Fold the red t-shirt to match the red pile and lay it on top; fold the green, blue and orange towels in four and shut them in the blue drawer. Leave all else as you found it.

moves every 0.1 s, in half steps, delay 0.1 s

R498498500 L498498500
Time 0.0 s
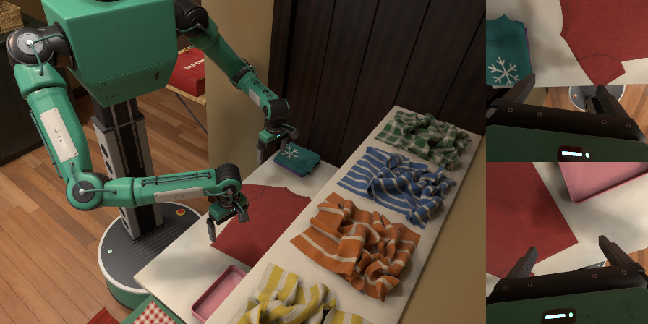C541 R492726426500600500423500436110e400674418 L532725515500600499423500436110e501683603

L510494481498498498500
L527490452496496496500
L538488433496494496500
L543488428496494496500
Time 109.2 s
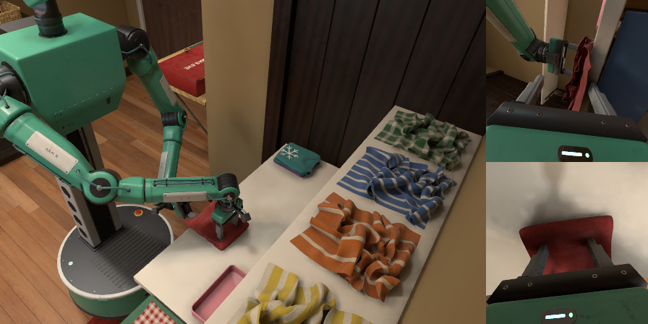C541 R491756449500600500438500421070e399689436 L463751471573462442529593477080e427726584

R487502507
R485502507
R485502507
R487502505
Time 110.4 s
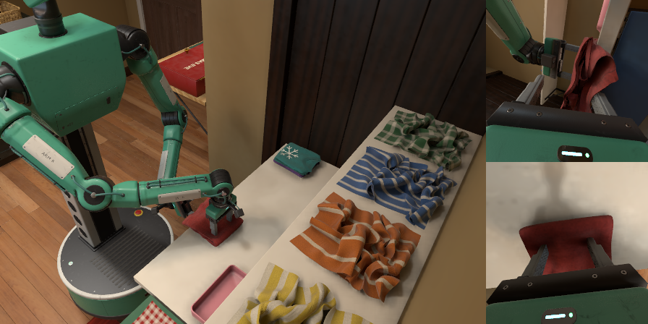C541 R485756453500600500438500421070e394694433 L463751471573463442529593477080e427726584

hold
hold
hold
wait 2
R492502503
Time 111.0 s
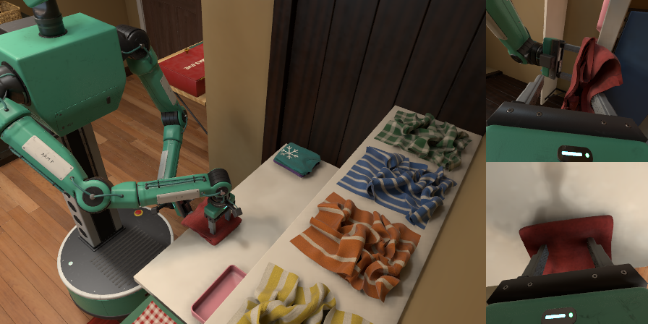C541 R484756454500600500438500421070e394694433 L463751471573463442529593477080e427726584

R487502505
R487502507
R487502507
R487502507
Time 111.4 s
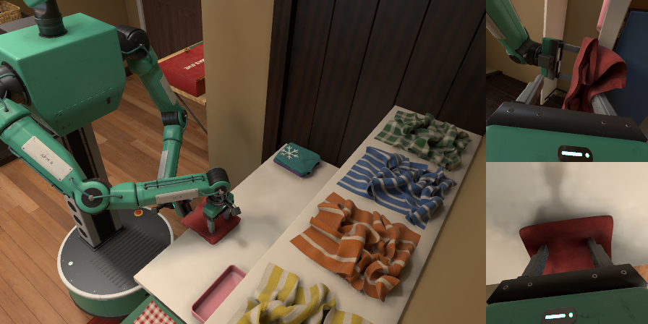C541 R483756455500600500438500421070e392695433 L462751471573463442529593477080e427726584

R487504505
R487502505
R487502505 L498500500500500500490
L500502498505500507500
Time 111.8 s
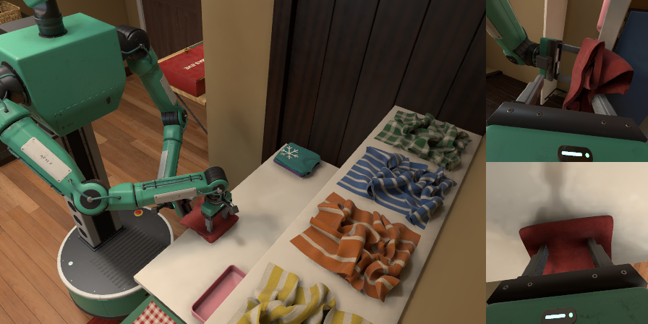C541 R481756456500600500438500421070e391697432 L463751471573463442529593477080e427726584

R494502501 L505504494509500511489
L505506494511500513500
L505508494513500515490
L505508494511500515500
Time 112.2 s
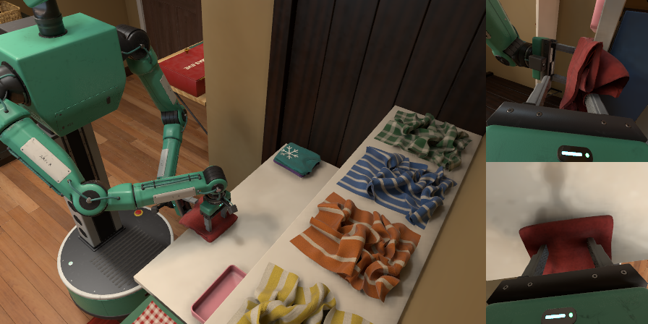C541 R481756457500600500438500421070e391697432 L464752470575473440521596483050e427725586

L504508496511500513500
hold
L498500500502500502500
hold
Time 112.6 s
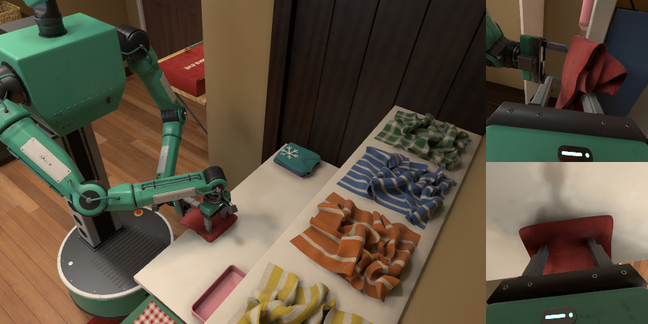C541 R481756457500600500438500421070e391697432 L465754469577483439514598489050e426725588

hold
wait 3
L500502498502500502490
L500506496503500506480
L500508498504500504500
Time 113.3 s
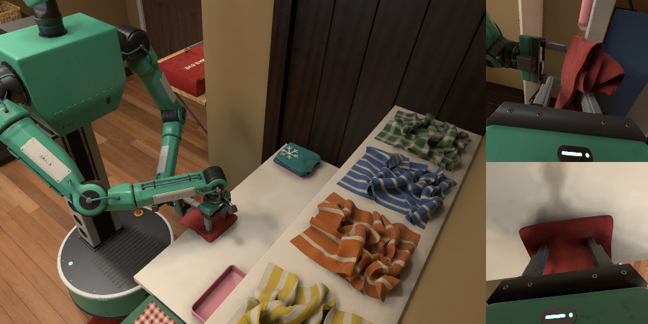C541 R481756457500600500438500421070e391697432 L465754469577484439512599490030e426725588

L500510500502500500490
L500510498
L498508498500500500490
L498508500500500500490
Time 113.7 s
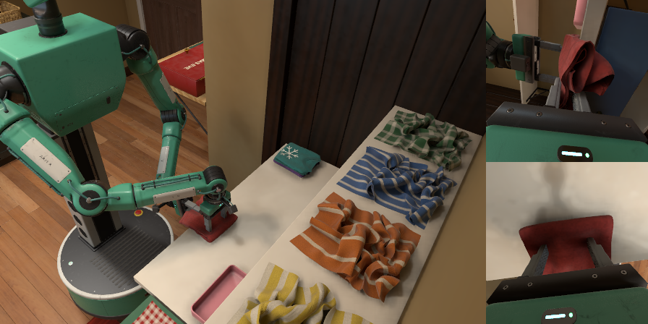C541 R481756457500600500438500421070e391697432 L465757468578486438511599491011e426726587

L500508500500500500495
L500508500500500500495
L500510500
L500510500
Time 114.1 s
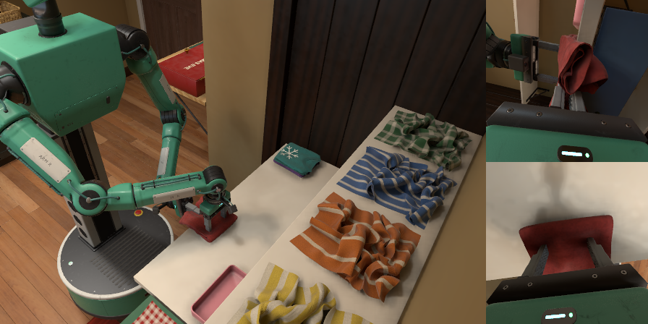C541 R480756457500600500438500421070e391697433 L465757468577484439512599490008e426726586

L500510500
hold
hold
hold
R496488496
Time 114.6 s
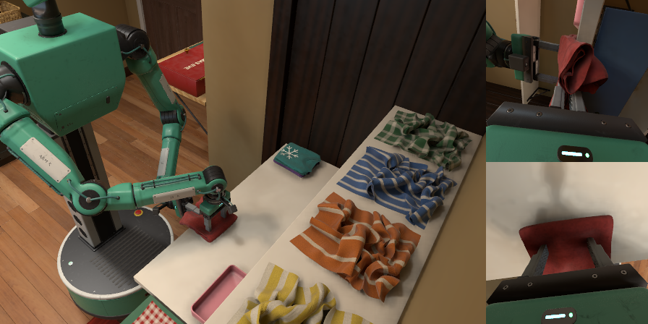C541 R480756457500600500438500421070e391697433 L465757468577484439513599490008e426726586

R495474493
R495468493
R497466492
R497464492
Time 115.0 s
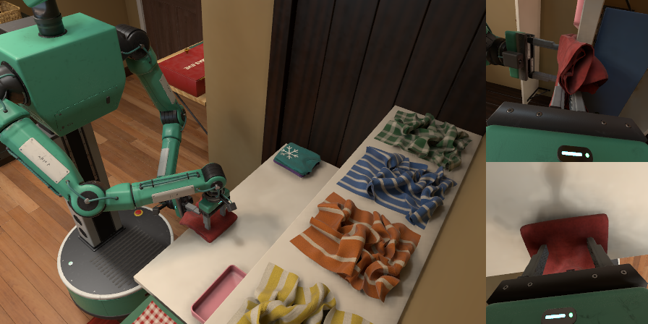C541 R480751456500600501438500421070e390696430 L465757468577483439513599490008e426726586

R497464494
R497466494
R493468491498502500500
R470468473496508498500
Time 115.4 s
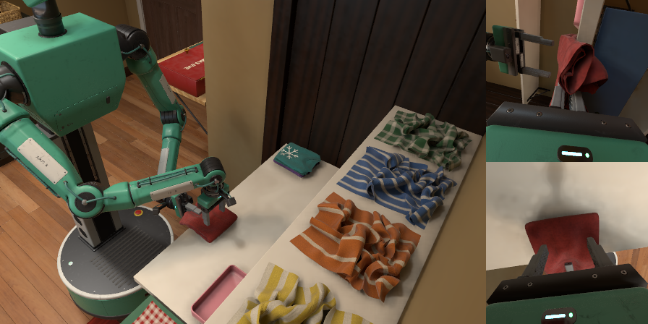C541 R479742454500600500438500422070e390695428 L465757468577483439513599490008e426726586

R448470451493514493500e453514445
R439472440493516493500e443514438
R439472442493516493500
R439472444491516493500
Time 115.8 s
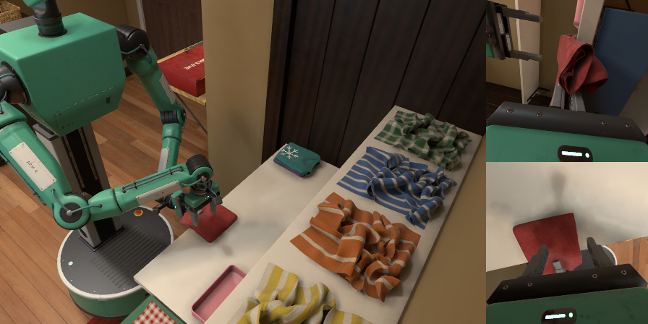C541 R469736444504600495430499428070e379698416 L465757468577483439513599490008e426726586

R437472442491516493500 L500508500505500507500
R439472442493518493500 L502504498509500511500
R439472442491518493500 L502498498513500515500
R439472444491516493500 L504492496514500517500
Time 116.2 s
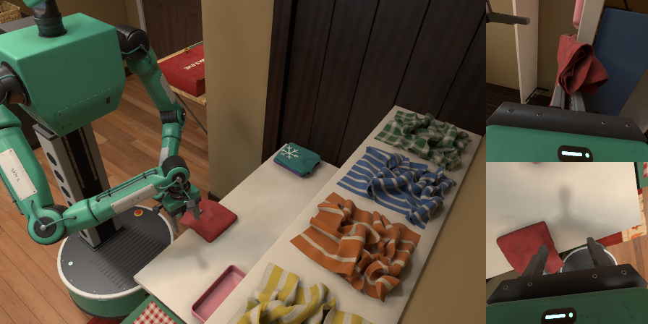C541 R455730432509599487422500438070e365701406 L465757468578488438509599493008e425726588

R439470442491516493500e442496458 L506488497516500520500
R437472444492516495500e441492460 L506484497514500519500
R437470446492518495500e442480452 L505482494512500517500
R432470450490520495500e444456435 L507480493513500515500
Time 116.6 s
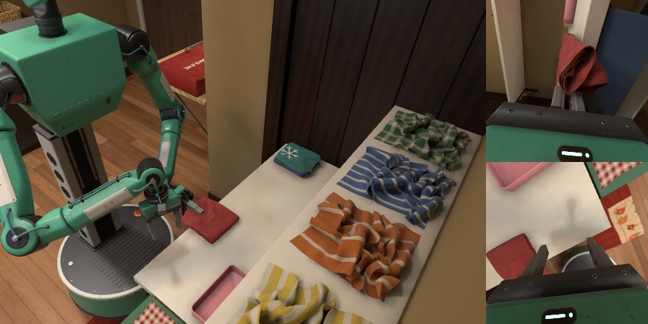C541 R442724419512597480414500448070e351699397 L467755467578506438495600504008e424725591

R426470453488520497500e445436425 L509476491513500515500
R424470457488522497500e445426427 L511478489512500517500
R422468457490522499500e444420433 L511480493514500517500
R422468457490522499500e443416438 L513480493514500517500
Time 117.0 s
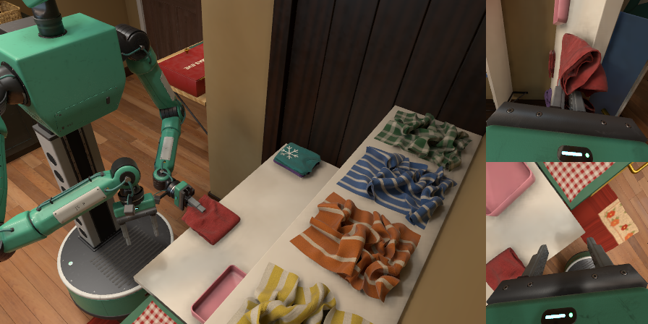C541 R426717408512594469407499463070e338683381 L469750465576522439483598514008e426725591

R422468457490522499500e442426452 L513480491512500519500
R422468457490524497500e437452470 L513478489514500519500
R422468459488524497500e436456478 L513478489514500517500
R422468459488522499500e438448478 L513480489514500517500
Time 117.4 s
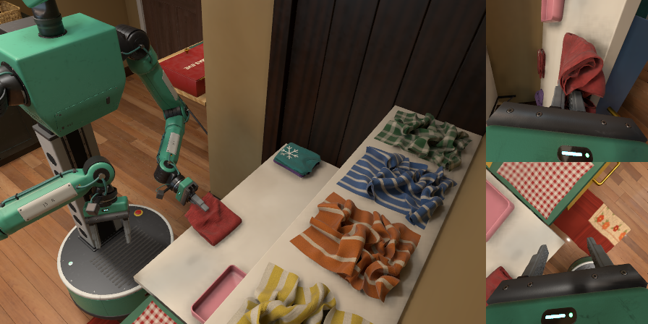C541 R408710399507591460402499480070e324670373 L472746463572539443470592524008e432724587

R422466457490522499500e433452484 L515478489514500519500
R424470459490522499500e430466492 L515478489514500519500
R429470461490522497500 L515476489514500519500
R456480478492514499500 L515476489514500519500
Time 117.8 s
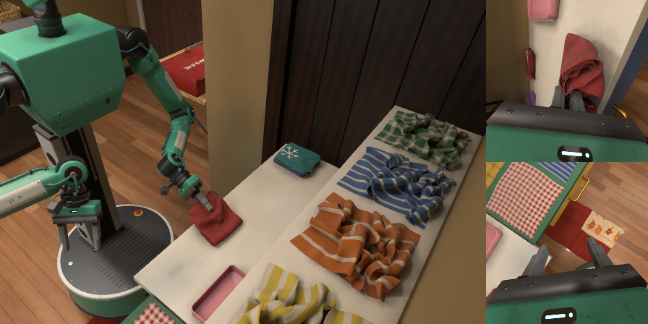C541 R391704389501588452400500497070e308661370 L475741460566554448458584534008e439722581

R484492495 L515476489514498519500
L517478490514498519500
R502500502500500500500 L517476488514500519500
L515476489514500517500
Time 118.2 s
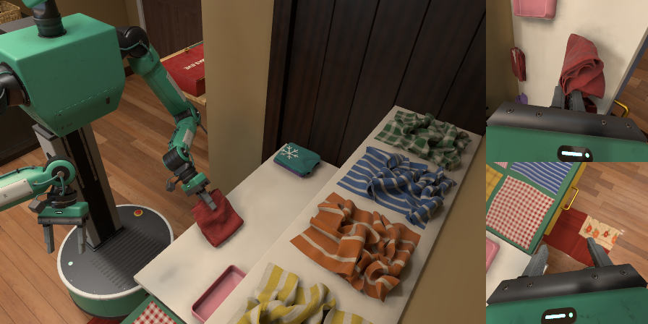C541 R388702387499587450400500501070e307661370 L479737457557568455446573542008e446720572

L513476489514500517500
L515474489514500519500
L515474489514500519500
L515474491514500517500
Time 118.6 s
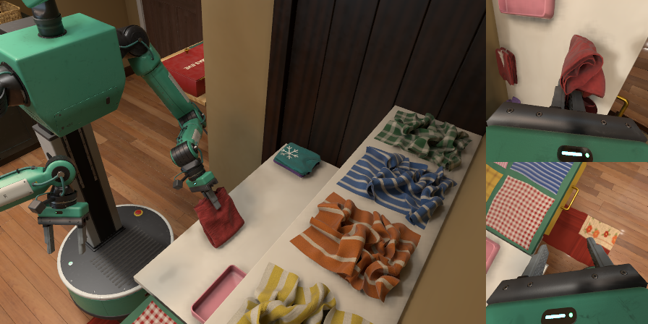C541 R388702387500587450400500501070e307661370 L482731454547580463437560550008e452717561

L513474491512500517500
L511474493512500517500
L511472495512500517500
L509472495512500517500
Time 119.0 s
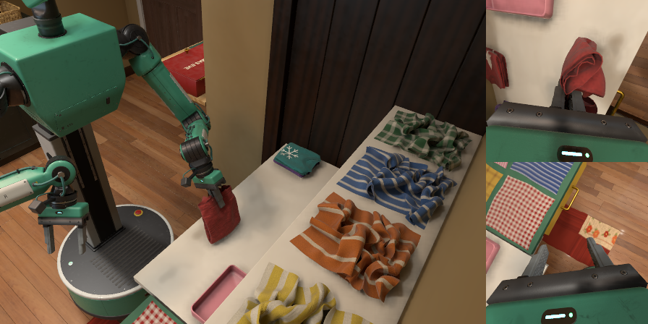C541 R388702387500587450400500501070e307661370 L485726452536589472431546556008e457713552

L509474495512498517500
L509474495512500517500
L509472495512500517500
L508472497513500515500
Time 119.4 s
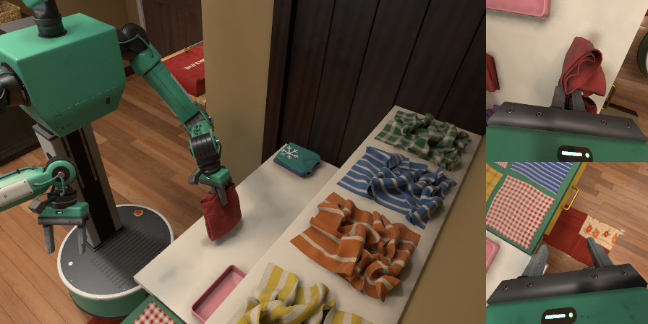C541 R388702387500587450400500501070e307661370 L488721450524595480426531559008e461708543

L504474496513500515500
L502482500
hold
hold
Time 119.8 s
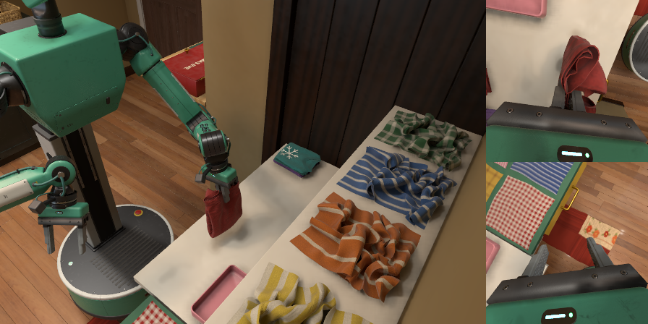C541 R388702387500587450400500501070e307661370 L489717449516598487423521561008e463705538

hold
hold
hold
R502498504 L502500504
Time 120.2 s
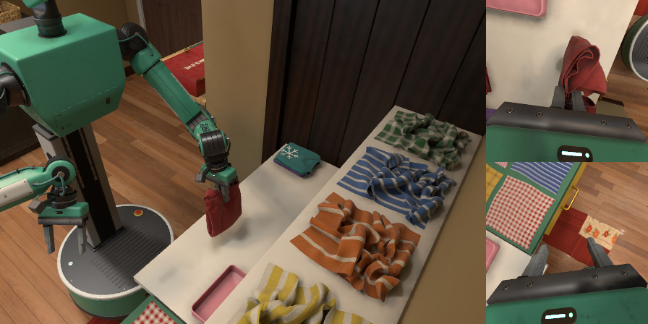C541 R388702387500587450400500501070e307661370 L489717449517598487423521561008e463705538

hold
L502500504
hold
L500498504
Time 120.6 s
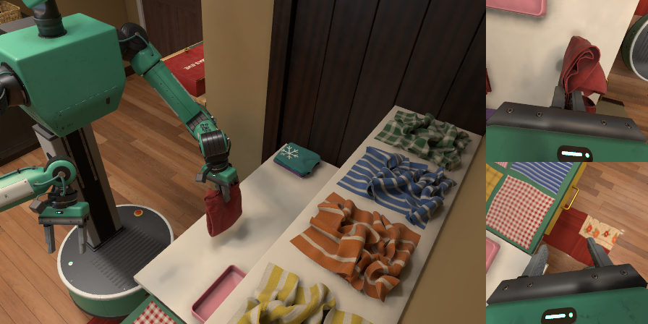C541 R388702387500587450400500501070e307661370 L489717450517598487423521561008e463705538

hold
hold
hold
hold
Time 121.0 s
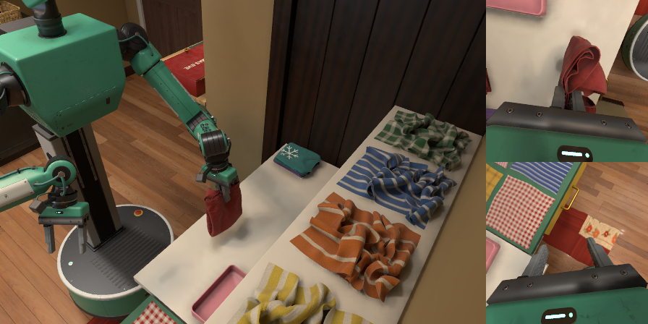C541 R388702387500587450400500501070e307661370 L489717450517598487423521561008e463705538

hold
hold
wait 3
R502502504500492500500 L500496502500488504500
R506506505500484500500 L502494502499476506500
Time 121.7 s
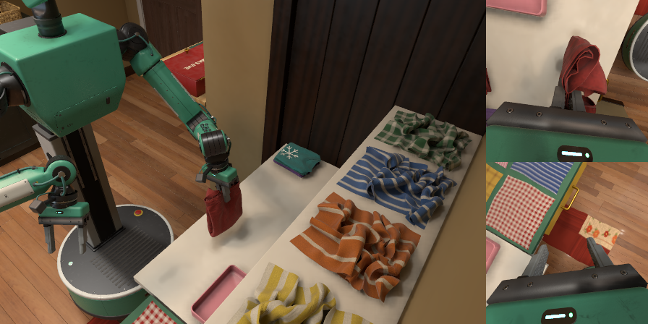C541 R388702387501587450400500498070e307661370 L489717450516598488421520558008e463705538

R506508505500480500500 L502494500498474504500
R504508502500480500500 L502496500498472504500
R504506504500480500500 L502496502497472506500
R505506507500480500500 L502496502497472506500
